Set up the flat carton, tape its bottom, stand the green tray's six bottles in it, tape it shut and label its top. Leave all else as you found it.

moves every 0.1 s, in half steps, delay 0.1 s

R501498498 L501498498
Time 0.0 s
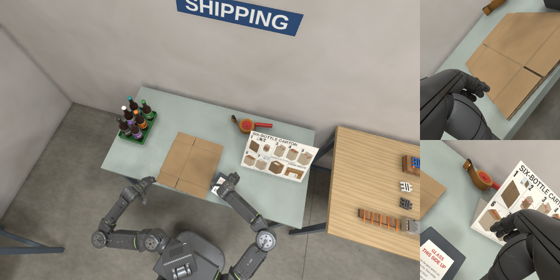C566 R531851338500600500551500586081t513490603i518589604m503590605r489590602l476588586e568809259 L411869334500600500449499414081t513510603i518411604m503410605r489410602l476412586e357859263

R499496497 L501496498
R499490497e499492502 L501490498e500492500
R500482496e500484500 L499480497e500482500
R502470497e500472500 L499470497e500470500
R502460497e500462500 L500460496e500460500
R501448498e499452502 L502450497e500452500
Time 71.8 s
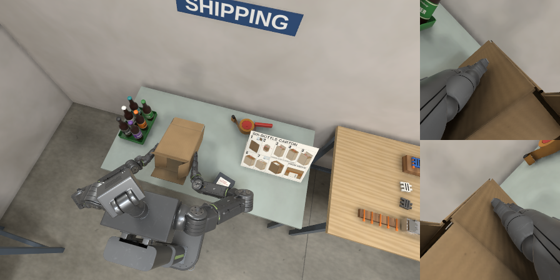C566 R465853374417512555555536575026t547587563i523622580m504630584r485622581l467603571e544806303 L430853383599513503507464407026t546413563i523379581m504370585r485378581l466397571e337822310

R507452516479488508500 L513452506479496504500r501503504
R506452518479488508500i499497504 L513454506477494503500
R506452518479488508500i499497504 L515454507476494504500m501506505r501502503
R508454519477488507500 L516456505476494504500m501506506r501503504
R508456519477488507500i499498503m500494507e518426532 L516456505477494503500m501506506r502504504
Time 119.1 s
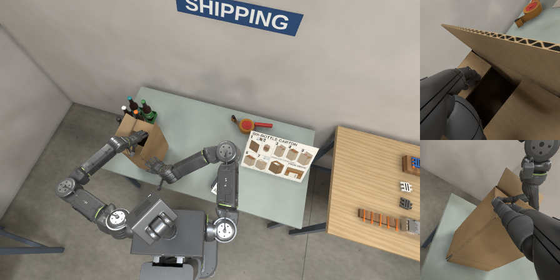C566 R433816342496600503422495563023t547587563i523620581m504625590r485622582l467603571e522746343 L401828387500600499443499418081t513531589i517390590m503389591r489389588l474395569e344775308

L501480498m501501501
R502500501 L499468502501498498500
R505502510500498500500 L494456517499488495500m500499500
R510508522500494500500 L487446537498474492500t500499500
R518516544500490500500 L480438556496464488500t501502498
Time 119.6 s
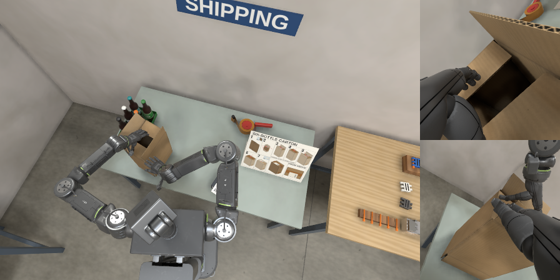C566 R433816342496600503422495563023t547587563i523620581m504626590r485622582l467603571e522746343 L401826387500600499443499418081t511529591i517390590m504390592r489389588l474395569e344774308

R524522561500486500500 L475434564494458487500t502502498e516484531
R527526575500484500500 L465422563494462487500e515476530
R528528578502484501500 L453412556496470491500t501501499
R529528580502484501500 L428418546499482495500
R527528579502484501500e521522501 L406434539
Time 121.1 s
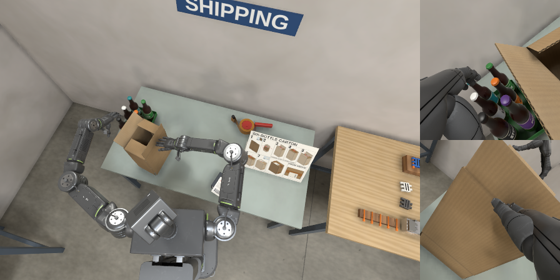C566 R445830379495600502408495539024t547587563i523620581m504627589r485622582l467603571e531756343 L365816410511599496469500405081t513531589i517390590m504389591r489389588l474395569e348772316

Rm499503495
Rm499503495
Rm499503495
Rm499503495
Rm498502495
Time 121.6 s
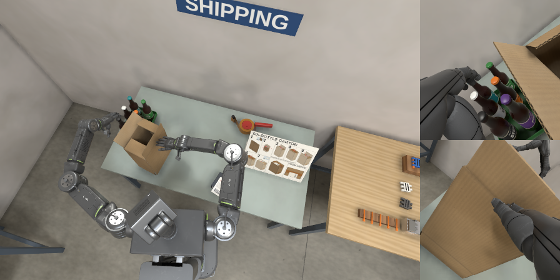C566 R445830380495600502408495539024t547587563i523620581m504628587r485622582l467603571e531757343 L364816410510599497469500405081t513531589i517390590m504389591r489389588l474395569e348772316

R501498494m498502494
hold
Rm500501496
Rm501500501
Rm501499503
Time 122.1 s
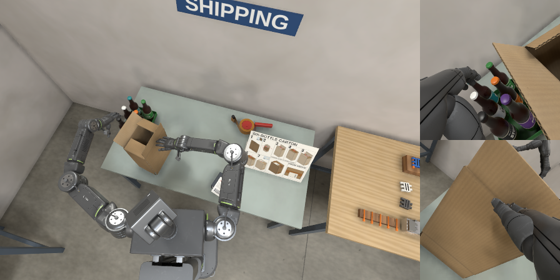C566 R445830379495600502408495539025t547587563i523620581m502629582r485622582l467603571e531757343 L364816410510599497469500405081t513531589i517390590m504389591r489389588l474395569e348772316

Rm501500503
Rm501499503
hold
R505494491500502500500m500500501 L507488500501502503500
R509484482500508500500 L513472506503508507500
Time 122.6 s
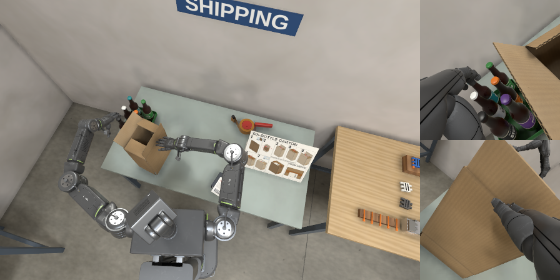C566 R445830379495600502408495539025t547587563i523620581m504628586r485622582l467603571e531757343 L364816410510599497469500405081t513531589i517390590m504389591r489389588l474395569e348772316

R512470468500514500500 L527450509504514512500
R515454455500520500500m500500499 L544432508507520516500
R511444455500520500500m500501498 L569432495507520516500
R500434469m500501499 L594446475
R489436487m501500500 L613468456503508507500
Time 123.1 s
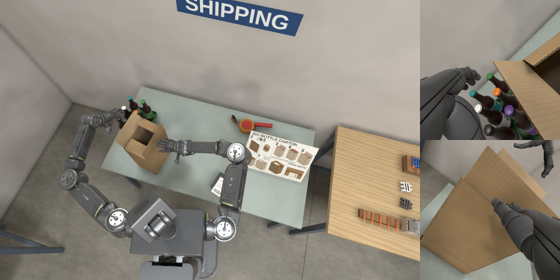C566 R446823374495600503412495548025t547587563i523620581m503629585r485622582l467603571e534750342 L371807412502600499459500409081t513531589i517390590m504389591r489389588l474395569e350769318

R485444498m500499501e484462495 L622484445
R487460502 L619502441
R493474500 L613524444e498504496
L596544453
L574558463
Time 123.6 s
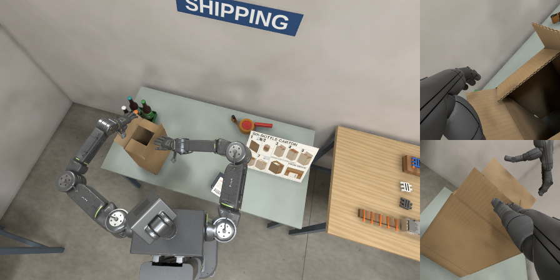C566 R444814374496600503413495549025t547587563i523620581m504629586r485622582l467603571e533744340 L392806403500600500458500409081t513531589i517390590m504389591r489389588l474395569e348769316

R502498497 L551564473
L529566483
L516566489
L509560493
L505554496
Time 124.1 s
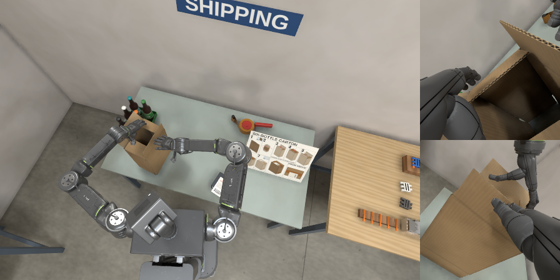C566 R444814374496600503413495549025t547587563i523620581m504629586r485622582l467603571e533743340 L400817399500600500458500409081t513531589i517390590m504389591r489389588l474395569e348772315

L504548498
L502544497
L502538497
L502532497m499501500
L501524498
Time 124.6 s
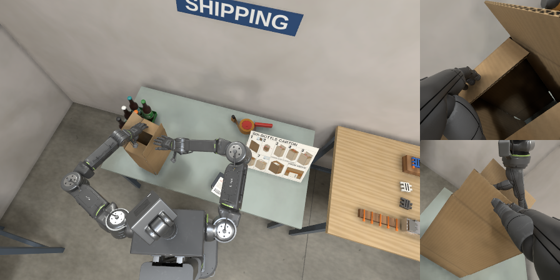C566 R444814373495600503413495549025t547587563i523620581m504629586r485622582l467603571e533743340 L401827398501600500458500409081t513531589i517390590m504389590r489389588l474395569e349775315

L501522498
hold
Lm500501502
hold
Lm500502502
